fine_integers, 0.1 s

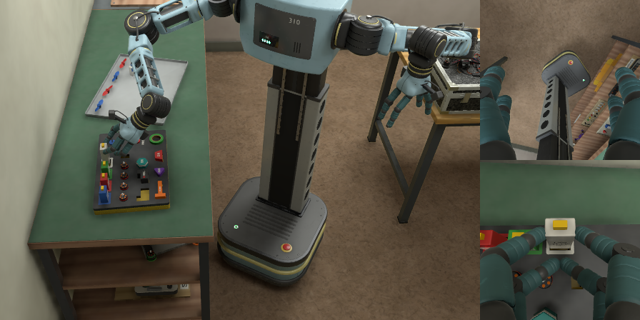R 541 -374 938, 39 -57 -73, -83 -56 0, 26, tips 18 -21 131, 19 22 132, -19 7 127, -19 -8 126. L 235 421 1173, 0 0 -100, 80 -60 0, 112, tips 19 66 131, 19 -66 131, -19 -66 131, -19 66 131. Base. Camera 1435 485 2046, -65 -30 -70, -45 89 3
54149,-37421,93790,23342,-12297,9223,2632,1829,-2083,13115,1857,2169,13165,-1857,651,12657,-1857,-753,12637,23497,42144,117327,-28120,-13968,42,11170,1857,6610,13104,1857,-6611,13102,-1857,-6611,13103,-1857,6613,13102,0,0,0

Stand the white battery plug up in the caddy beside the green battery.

54054,-37395,93657,23099,-12132,9496,1162,1833,-922,12750,1857,234,12502,-1857,520,12610,-1857,-598,12554,23480,42160,117324,-28122,-13969,32,11170,1857,6612,13103,1857,-6611,13102,-1857,-6610,13103,-1857,6616,13100,-5,-4,0
